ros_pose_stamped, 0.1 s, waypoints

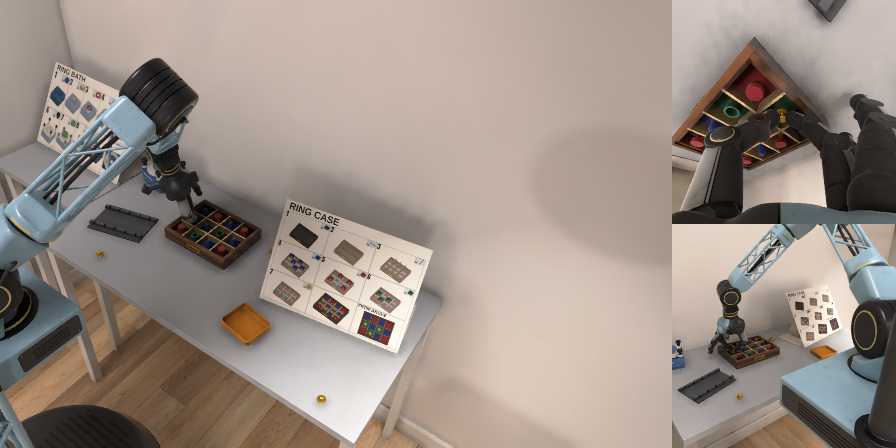R 693 85 860, 21 -14 -97, 68 74 5, 6, tips 0 -17 175, 30 94 176, 0 12 178, -30 95 176. Camera -209 -905 1987, 67 35 -65, 54 -83 11
pose: {position: {x: 0.6933, y: 0.0845, z: 0.8596}, orientation: {x: 0.363, y: 0.923, z: -0.025, w: 0.126}}
gripper: {position: 0.0060}
thumb: {thumb_x: 0.0000, thumb_y: -0.0174, thumb_z: 0.1751}
index: {index_x: 0.0303, index_y: 0.0945, index_z: 0.1763}
middle: {middle_x: 0.0000, middle_y: 0.0119, middle_z: 0.1776}
ring: {ring_x: -0.0303, ring_y: 0.0947, ring_z: 0.1764}

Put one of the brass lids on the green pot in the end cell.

pose: {position: {x: 0.6926, y: 0.0853, z: 0.8588}, orientation: {x: 0.364, y: 0.925, z: -0.017, w: 0.110}}
gripper: {position: 0.0000}
thumb: {thumb_x: 0.0000, thumb_y: -0.0097, thumb_z: 0.1723}
index: {index_x: 0.0303, index_y: 0.0949, index_z: 0.1768}
middle: {middle_x: 0.0000, middle_y: -0.0004, middle_z: 0.1725}
ring: {ring_x: -0.0303, ring_y: 0.0945, ring_z: 0.1765}
